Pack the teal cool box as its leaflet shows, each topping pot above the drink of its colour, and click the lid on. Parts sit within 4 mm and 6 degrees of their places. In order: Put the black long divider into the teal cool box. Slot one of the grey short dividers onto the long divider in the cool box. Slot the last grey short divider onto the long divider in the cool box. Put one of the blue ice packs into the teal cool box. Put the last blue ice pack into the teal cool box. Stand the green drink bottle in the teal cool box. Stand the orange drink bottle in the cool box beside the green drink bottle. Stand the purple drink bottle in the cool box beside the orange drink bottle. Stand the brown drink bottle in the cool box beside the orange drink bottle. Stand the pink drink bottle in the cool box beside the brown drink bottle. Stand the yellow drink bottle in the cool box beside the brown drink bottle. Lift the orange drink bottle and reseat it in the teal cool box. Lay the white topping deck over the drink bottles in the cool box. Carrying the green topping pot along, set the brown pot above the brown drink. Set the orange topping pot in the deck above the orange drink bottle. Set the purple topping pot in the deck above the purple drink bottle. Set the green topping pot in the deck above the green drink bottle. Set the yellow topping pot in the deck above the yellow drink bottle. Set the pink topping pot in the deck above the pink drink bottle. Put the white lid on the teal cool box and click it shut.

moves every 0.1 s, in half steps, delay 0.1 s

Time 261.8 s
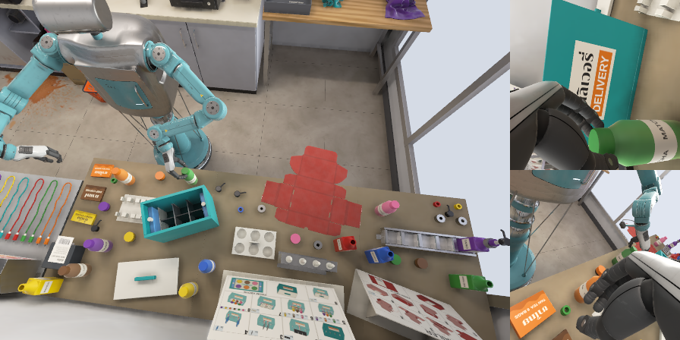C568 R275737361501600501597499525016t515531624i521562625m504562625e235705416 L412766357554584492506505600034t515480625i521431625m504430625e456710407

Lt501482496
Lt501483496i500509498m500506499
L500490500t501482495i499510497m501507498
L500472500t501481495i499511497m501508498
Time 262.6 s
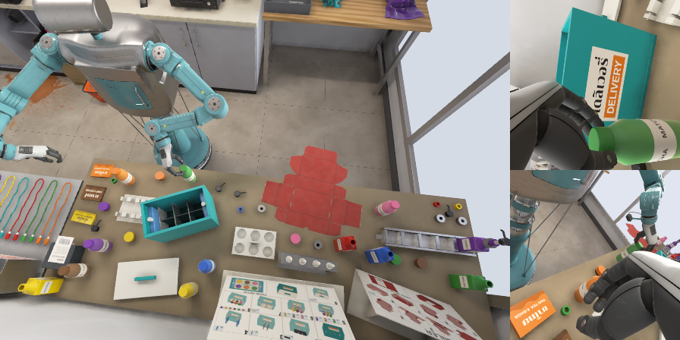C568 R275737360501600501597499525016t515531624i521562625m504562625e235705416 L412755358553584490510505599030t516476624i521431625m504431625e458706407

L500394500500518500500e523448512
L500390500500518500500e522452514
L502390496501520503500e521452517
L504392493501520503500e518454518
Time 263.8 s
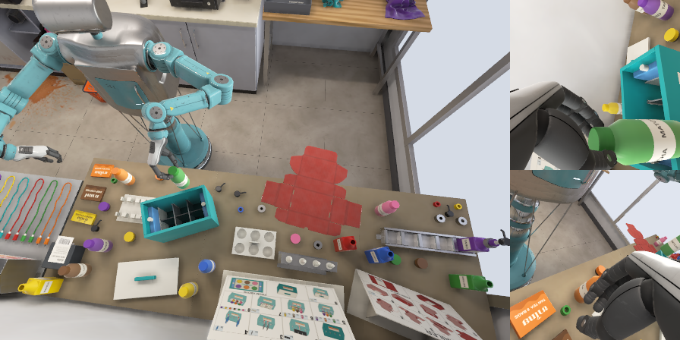C568 R275737360501600501597499525016t515531624i521562625m504562625e235705416 L421705332543586471550504587029t516476624i521431625m504431626e466685412

L536474402498518499500
L535476404498520499500
L529496416500520500500
L521528441499520502500e483504480
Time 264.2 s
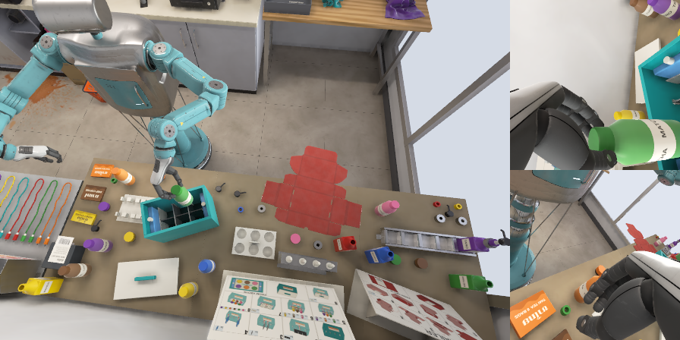C568 R275737360501600501597499525016t515531624i521562625m504562625e235705416 L428701314538586467559505580029t516476624i521431625m504431626e460685405

L513546466500516500500
L507544486498510499500
L500528496498506499500
L499514502
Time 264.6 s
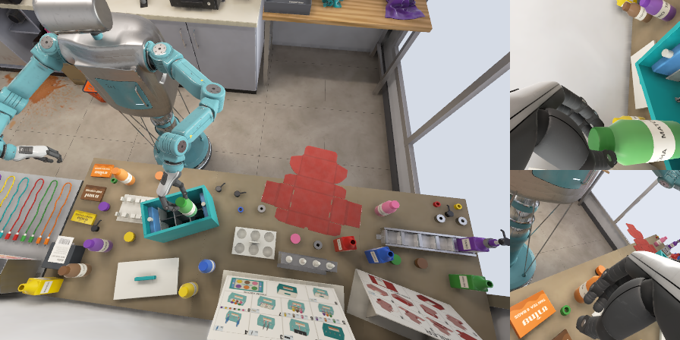C568 R275737360501600501597499525016t515531624i521562625m504562625e235705416 L431708305534586462568505573029t516476624i521431625m504431626e458687402

hold
Lt500475492m501511496
hold
L500502500
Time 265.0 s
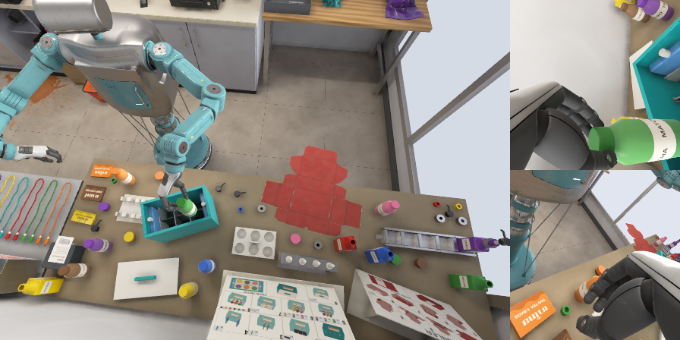C568 R275737360501600501597499525016t515531624i521562625m504562625e235705416 L431710305533586462569505572029t516476624i521431625m504431626e458687403

L500522500
L501546498501500498500
L503570495499500497500
L504580493
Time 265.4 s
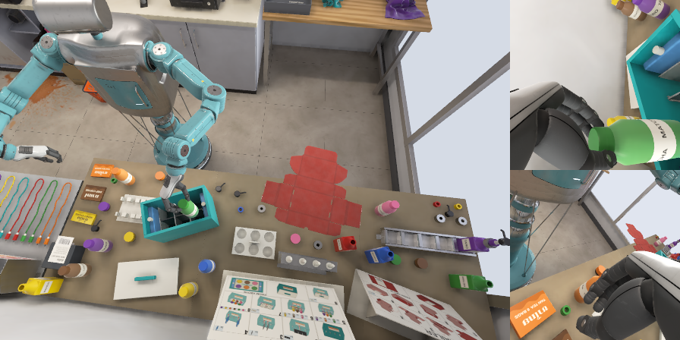C568 R275737360501600501597499525016t515531624i521562625m504562625e235705416 L431716304534586462569505572029t515476624i521431625m504431626e459689403

L501578494
L501568494
L499554497
L500540500
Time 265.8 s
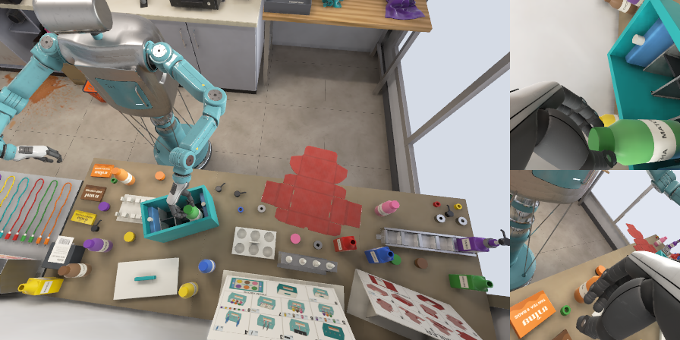C568 R275737360501600501597499525016t515531624i521562625m504562625e235705416 L432731303534586461569505572029t515476624i521431625m504431626e458695404

L500532500
L500536500
L500554500e497512501
L500570500
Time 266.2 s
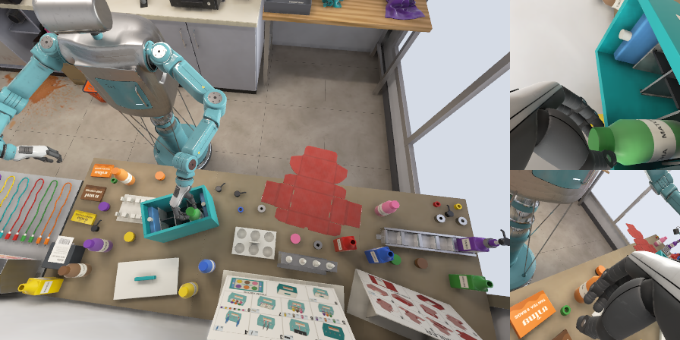C568 R275737360501600501597499525016t515531624i521562625m504562625e235705416 L432739303534586462569505572029t515476624i521431625m504431626e458698404

L499578502
L499580502
L499566502
L502548501
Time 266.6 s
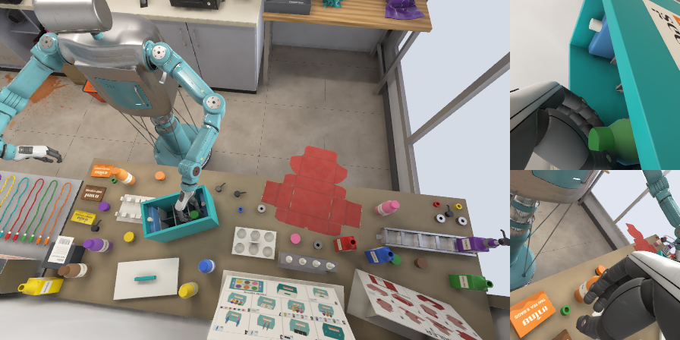C568 R275737360501600501597499525016t515531624i521562625m504562625e235705416 L432757303534586462569505572029t515476624i521431625m504431626e456703404

L500534500
L499524502
L499514502
hold
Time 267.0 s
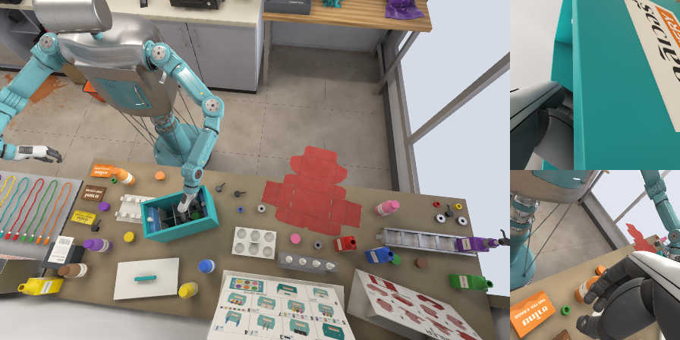C568 R275737361501600501597499525016t515531624i521562625m504562625e235705416 L431763303534585461569505572029t515476624i521432625m504431625e455707404

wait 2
Lt501487497i500508498m500506498
Lt501500500i500500501m500501500
Lt500501500i500499500m500499500
Lt500501500i500498500m500498500
Lt500501500i500498500m500497500
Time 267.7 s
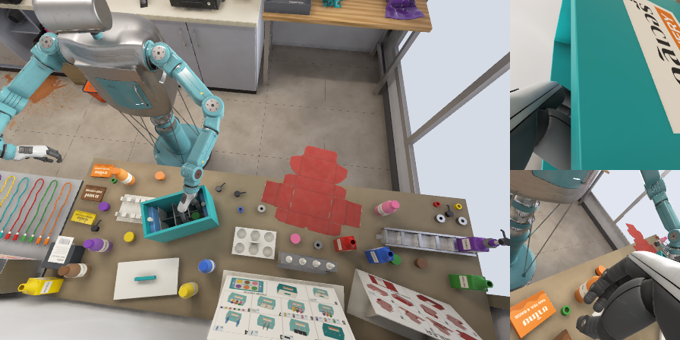C568 R275737361501600501597499525016t515531624i521562625m504562625e235705416 L431763303534585461569505572033t515478624i521431626m504431626e455707404

Lt500502500i500497500m500497500
Lt500504500i500494500m500495500
hold
Lt501502500i500498500
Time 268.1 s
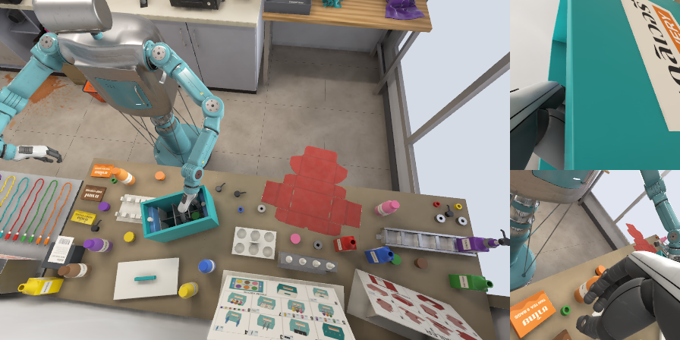C568 R275737361501600501597499525016t515531624i521562625m504562625e235705416 L432764303535586461569505572039t514480624i521427625m504427626e455707404

hold
L500500500
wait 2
L497492501
L496482503
L496462503
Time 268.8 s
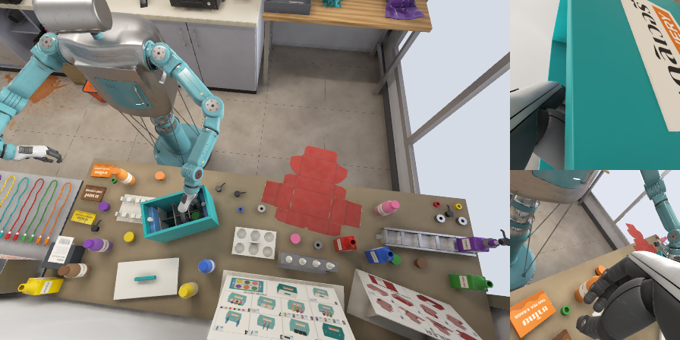C568 R275737361501600501597499525016t515531624i521562625m504562625e235705416 L432764303535586461569505572043t515482624i521425625m504424626e455707404

L499442502
L500420500
L497408501502502501500
L487404512505510503500
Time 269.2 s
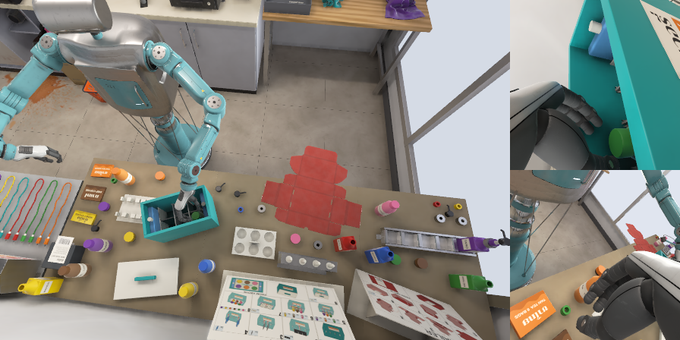C568 R275737361501600501597499525016t515531624i521562625m504562625e235705416 L431752303535585461569505572043t515482624i521425625m504424626e457703405

L474412525508518506500e515460505
L452444545512524508500
L433480562513524509500
L424504571512522508500
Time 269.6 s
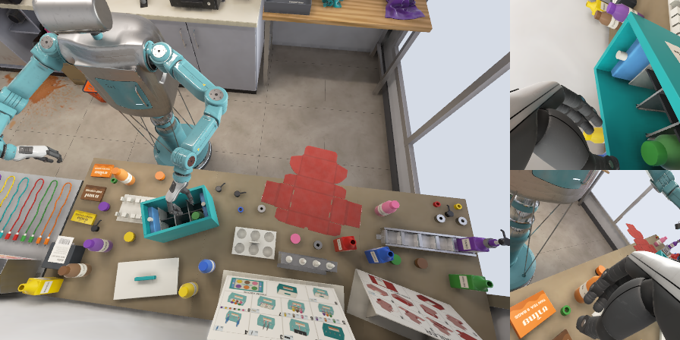C568 R275737361501600501597499525016t515531624i521562625m504562625e235705416 L425735309527589462576504564043t515482624i521425625m504424626e460696406

L419514571512522508500
L417518568512522506500
L416520565512520506500
L413520561512520506500
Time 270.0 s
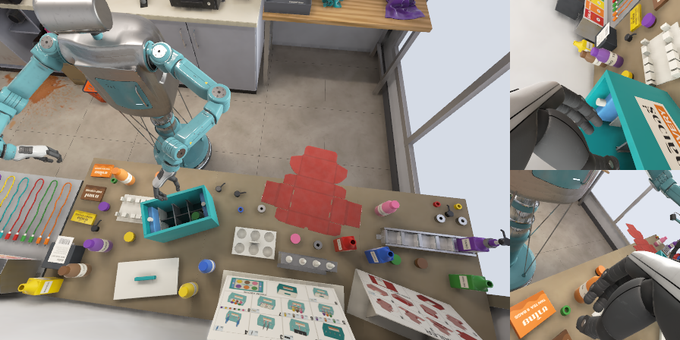C568 R275737361501600501597499525016t515531624i521562625m504562625e235705416 L408737323517593466586503552043t515482624i521425625m504424626e462696409

L412520559513520505500e486504484
L409520557513522505500
L409518552513522505500
L406518549513520505500
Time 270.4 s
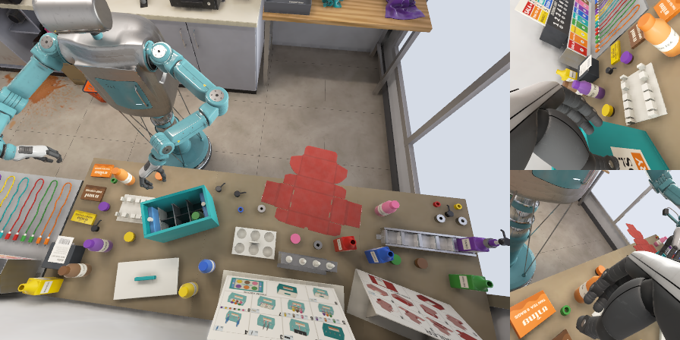C568 R275737361501600501597499525016t515531624i521562625m504562625e235705416 L390742336509596473592502539043t515482624i521425625m504424626e460698406

L403520545513520505500
L401520544512520504500
L401520540513520502500
L400518534513520502500e435514456
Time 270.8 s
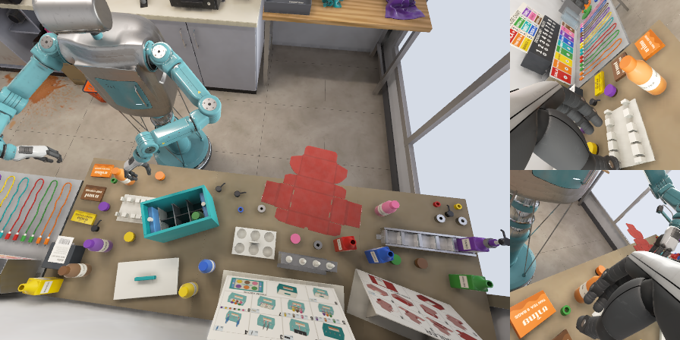C568 R275737361501600501597499525016t515531624i521562625m504562625e235705416 L369746346503598481597502525043t515482624i521425625m504424626e451702399

L397518531513520502500e429512455
L397518531513520502500
L397520526513520500500
L399522523513522500500
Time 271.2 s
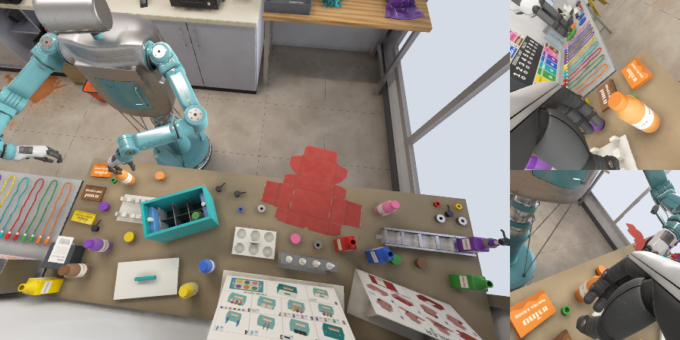C568 R275737361501600501597499525016t515531624i521562625m504562625e235705416 L348750354501599490599501511043t515482624i521425625m504424626e436705390

L407528520511520501500
L434534516509516500500
L461534510507512499500
L484522505
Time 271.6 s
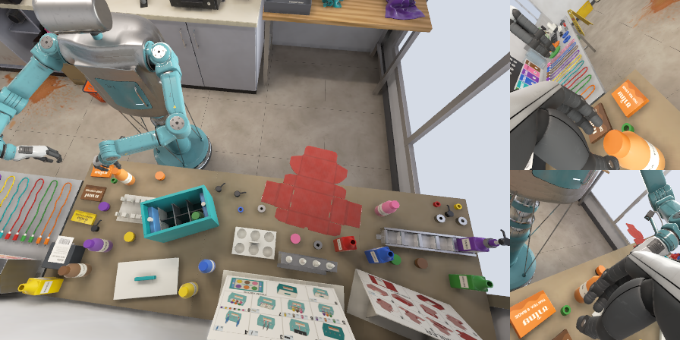C568 R275737361501600501597499525016t515531624i521562625m504562625e235705416 L329755359500600498600500497043t515482624i521425625m504424626e419709385

L495508502
hold
hold
L502514496t500503500i500497500m501497500
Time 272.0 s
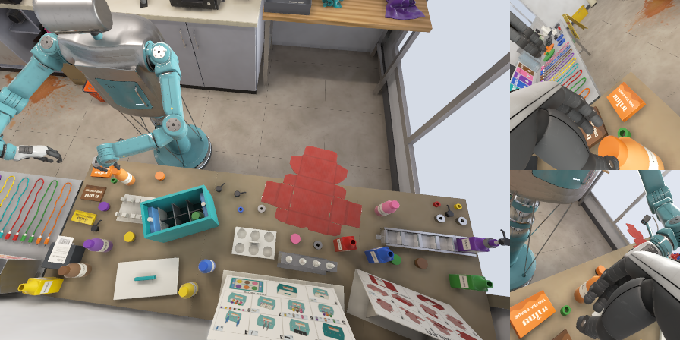C568 R275737361501600501597499525016t515531624i521562625m504562625e235705416 L327758359500600500600500494043t515482624i521425625m504424626e416711385

L504530496
L504536497t500502500m500498500
L503532499
L500520500
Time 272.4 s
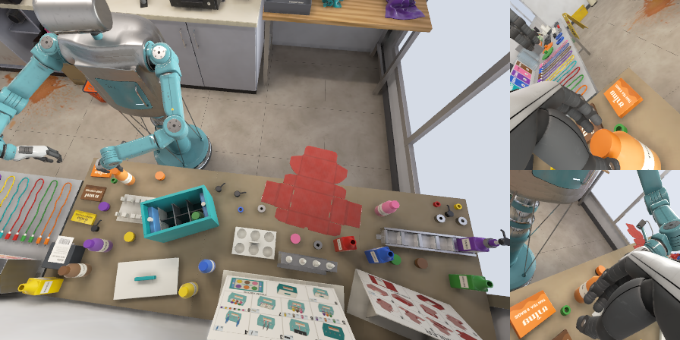C568 R275737360501600501597499525016t515531624i521562625m504562625e235705416 L328764359500600500600500494048t515484624i521422625m504422626e416713385

hold
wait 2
Lt500494500i500505500m500505500
hold
Li500505500m500505500
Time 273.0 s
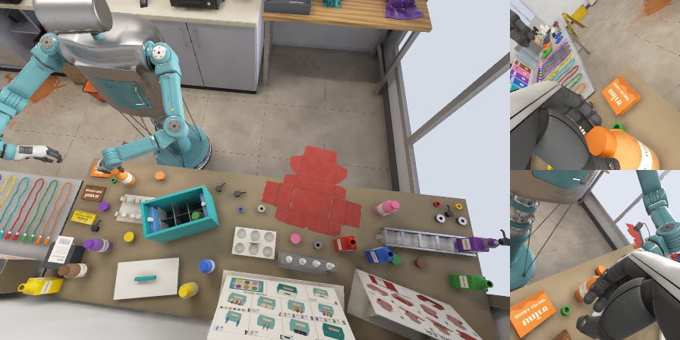C568 R275737361501600501597499525016t515531624i521562625m504562625e235705416 L328766359500600500600500494046t515483624i521423625m504423626e415714386

Lt500496500i500505500m500506500
Lt500496500i500505500m500506500
Li500505500m500506500
Lt500501500i500505500m500501500
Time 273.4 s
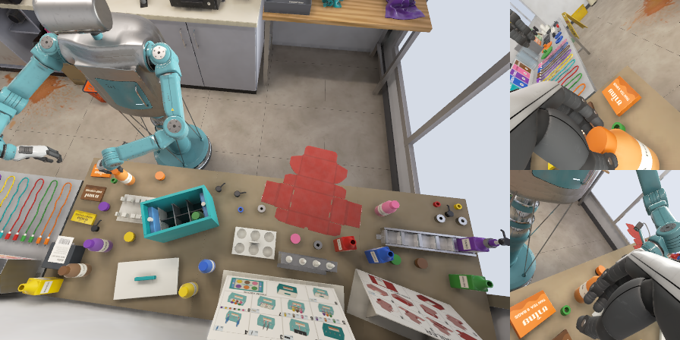C568 R275737361501600501597499525016t515531624i521562625m504562625e235705416 L328766359500600500600500494033t515478624i521430625m504430626e415714386

Lt500495499i500503499m500502499
Lt501484497i500508498m500505498
Lt502474493i499513496m501508497
L500490500t502474492i499515496m501509497
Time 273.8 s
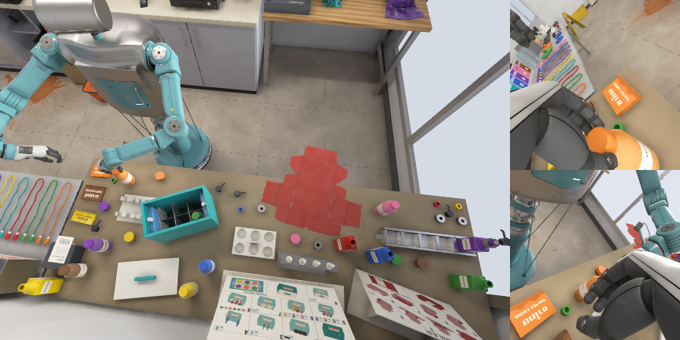C568 R275737361501600501597499525016t515531624i521562625m504562625e235705416 L328766359500600500600500494031t515477624i521432625m504431626e415714386

L500470500t502474492i499517495m501511497e505480494
L509444500m500511496e515468492
L529426501e534464495
L555424501e555466503
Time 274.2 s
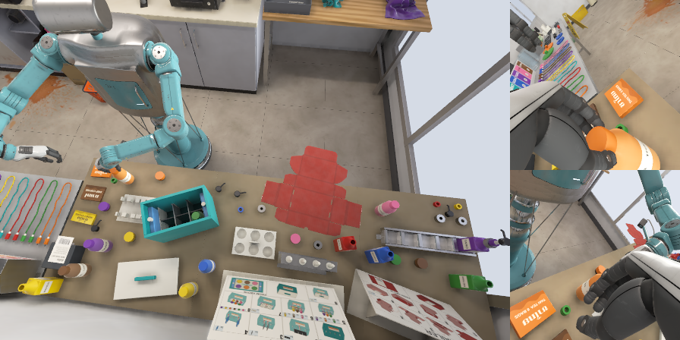C568 R275737360501600501597499525016t515531624i521562625m504562625e235705416 L328762359500600500600500494029t515476624i521432625m504431626e417711385

L580432500502498501500e574468513
L595438499e581468521
L600440497500498500500e581470525
L600440492500498500500e575470529
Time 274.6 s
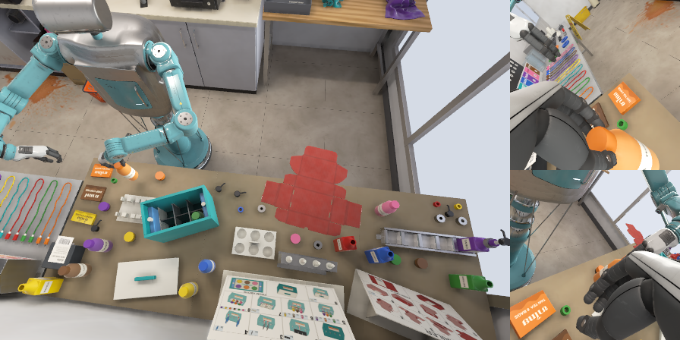C568 R275737360501600501597499525016t515531624i521562625m504562625e235705416 L341747359500600500600500495029t515476624i521432625m503432625e431704387

L598442487e566468529
L598442480501498498500
L598442475501496498500
L596440470
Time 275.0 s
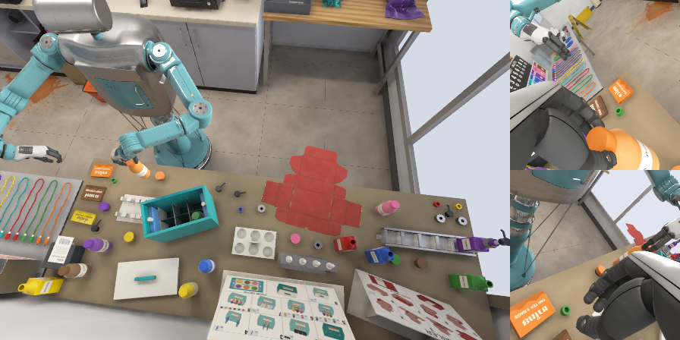C568 R275737361501600501597499525016t515531624i521562625m504562625e235705416 L364734356500600500600500496029t515476624i521432625m503432625e445698393

L593442466500498500500
L590442460500498500500
L588442455
L586440449501498498500
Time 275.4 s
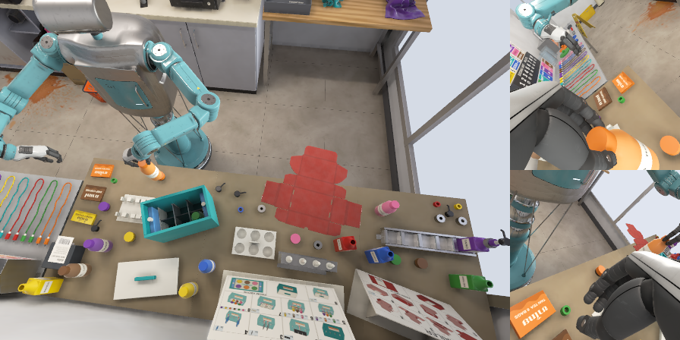C568 R275737361501600501597499525016t515531624i521562625m504562625e235705416 L382723350499600500600501498029t515476624i521432625m503432625e452693398

L583442446501496498500
L576448447
L565454450e474462480
L552462459e473464482
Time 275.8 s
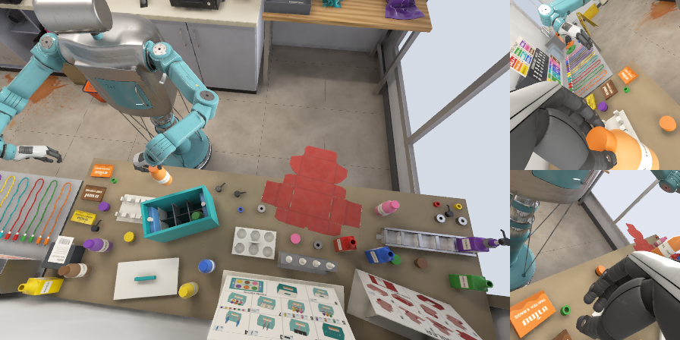C568 R275737360501600501597499525016t515531624i521562625m504562625e235705416 L399711340499600501600501500029t515476624i521432625m503432625e450687396

L538472470498498499500e479472485
L521484481
L509492491
hold
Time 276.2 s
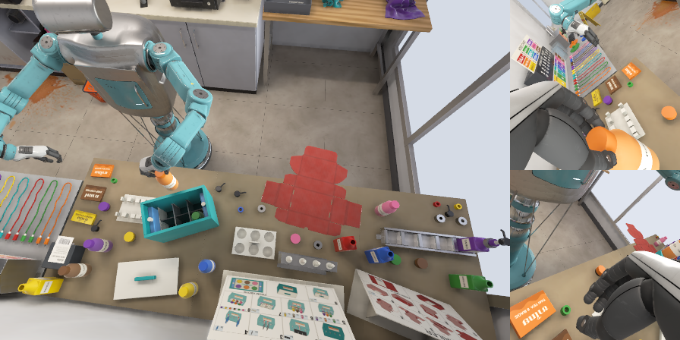C568 R275737360501600501597499525016t515531624i521562625m504562625e235705416 L410704332499600500600501501029t515476624i521432625m503432625e446682392

hold
hold
B504498503
B515492510
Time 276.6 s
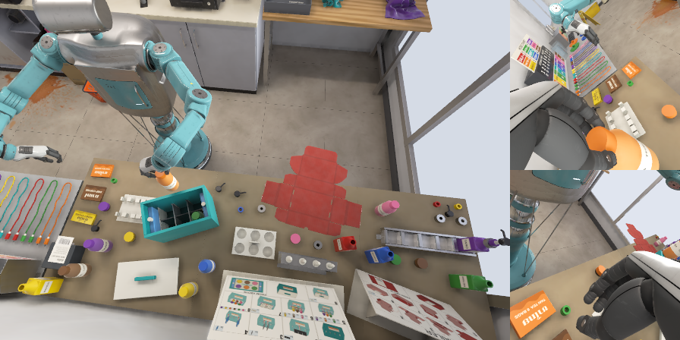C568 R275737360501600501597499525016t515531624i521562625m504562625e235705416 L410704331499600500600501501029t515476624i521432625m503432625e445681392

B529485519
B539480526
B541478528
B536481525
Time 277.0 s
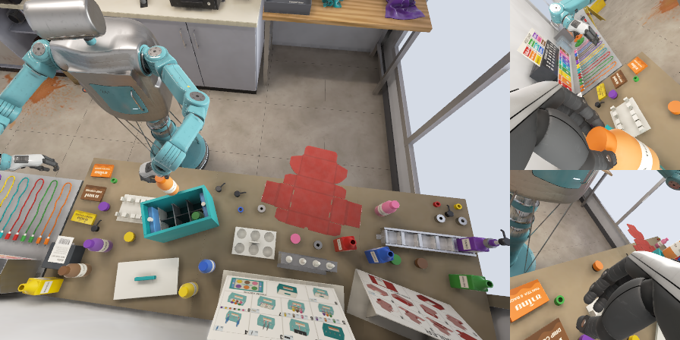C568 R274737347501600501595499530016t515531624i521562625m504562625e231705400 L411704325499600500600501506029t515476624i521432625m503432625e443681387

B524487517
L502496505500500500500 B510495507
hold
B499501500
